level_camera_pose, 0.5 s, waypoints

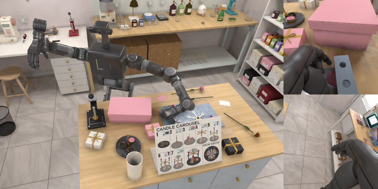R -609 731 1099, 0 100 0, -21 0 -98, 96, tips 15 -12 123, 21 106 124, 4 106 125, -13 107 122, -28 104 102. L 196 1161 1072, -26 84 48, 88 0 47, 37, tips 15 -11 125, 15 -82 125, 6 -44 74, -10 -40 66, -22 -39 60. Base. Camera 1186, 1 67 74, 100 -2 0
R348683525500600500479500402096t500500500i500500500m500500500r500500500l500500500 L549790518474584548588500547037t500500500i500500500m500500500r500500500l500500500 B500500500

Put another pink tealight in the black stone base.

L551790518474584548588500547031i500502500m500500499r500500499l500501500
